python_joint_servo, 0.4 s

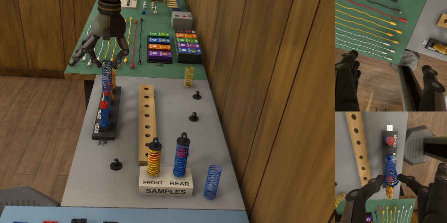R joints 120 29 -115 122 -67 20 9, 421 -111 1013, -6 1 -100, -99 12 6, 25, tips 0 -22 145, 23 94 136, 0 21 147, -23 87 140. L joints 140 49 -130 123 -74 26 -114, 445 276 1079, 0 0 -100, 0 -100 0, 126, tips 0 76 145, 23 -74 147, 0 -74 147, -23 -74 147. Torso joints 751. Base. Camera 312 -1001 1451, 27 79 -55, 96 -27 8
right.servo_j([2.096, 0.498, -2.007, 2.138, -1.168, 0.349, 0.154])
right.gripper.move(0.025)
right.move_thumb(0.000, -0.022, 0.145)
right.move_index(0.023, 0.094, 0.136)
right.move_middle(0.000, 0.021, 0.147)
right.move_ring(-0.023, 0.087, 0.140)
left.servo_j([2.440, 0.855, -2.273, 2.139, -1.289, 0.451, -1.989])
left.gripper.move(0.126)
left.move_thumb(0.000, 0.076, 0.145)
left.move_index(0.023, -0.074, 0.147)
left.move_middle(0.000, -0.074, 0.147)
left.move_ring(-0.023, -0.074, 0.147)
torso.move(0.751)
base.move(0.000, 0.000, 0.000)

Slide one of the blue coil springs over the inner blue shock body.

right.servo_j([2.085, 0.496, -2.013, 2.137, -1.164, 0.335, 0.154])
right.gripper.move(0.011)
right.move_thumb(0.000, -0.017, 0.144)
right.move_index(0.023, 0.095, 0.136)
right.move_middle(0.000, 0.011, 0.144)
